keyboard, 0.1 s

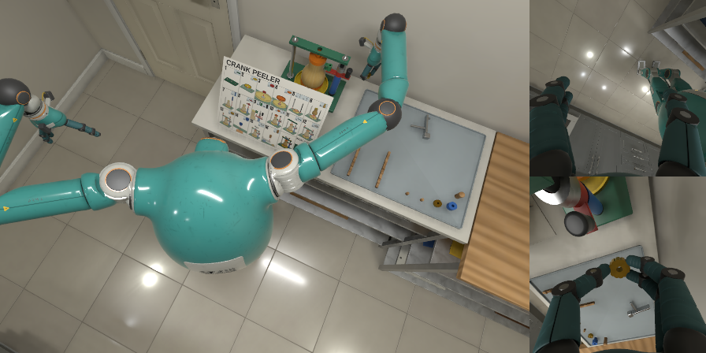R 398 951 715, 0 100 1, 64 0 77, 20, tips 0 -18 144, 12 19 146, -12 19 146. L -620 854 409, 0 100 0, 100 0 9, 126, tips 0 75 145, 12 -74 147, -12 -74 147. Base. Camera 1131, 0 95 30, 100 0 0

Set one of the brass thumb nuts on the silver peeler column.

R> a10 r21 w4 q2 x15
